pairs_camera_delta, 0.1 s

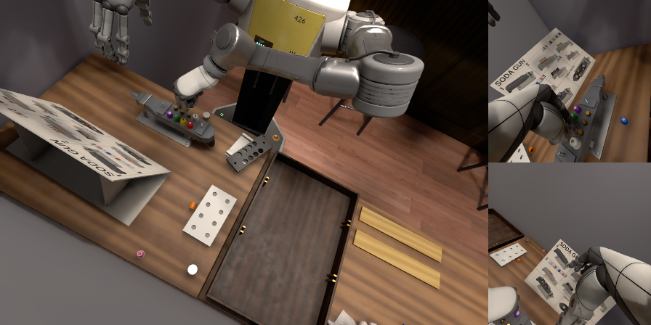R -224 -256 513, -19 41 89, -34 82 -46, 104, tips 9 -10 133, 25 112 135, 7 113 135, -11 113 131. L -165 -172 744, -19 42 89, 87 -35 35, 0, tips 17 -43 134, 18 -55 135, 7 -47 75, -11 -43 67. Base. Camera 766, 19 -42 -89

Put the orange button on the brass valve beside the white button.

R: position x=+0 y=+0 z=+0 rotation rx=+0.1 ry=+0.1 rz=+0.0 | L: position x=+1 y=+0 z=-2 thumb thumb_x=+0 thumb_y=-2 thumb_z=-1 index index_x=+0 index_y=+1 index_z=+0 middle middle_x=+0 middle_y=+0 middle_z=-3 ring ring_x=+0 ring_y=+0 ring_z=-1 | base forward=+0 left=+0 turn_left=+0.0
